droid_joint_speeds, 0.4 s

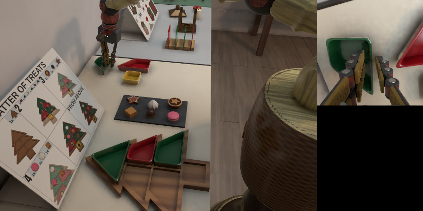R joints 16 78 3 38 4 53 68, 869 -224 817, 13 1 -99, -99 -8 -13, 20. Torso joints 294. Camera 226 685 1481, 30 -70 -65, -92 -40 1

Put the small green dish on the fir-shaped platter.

[0.00, 0.01, 0.00, -0.01, 0.00, -0.01, 0.00, 0.85, 0.000]
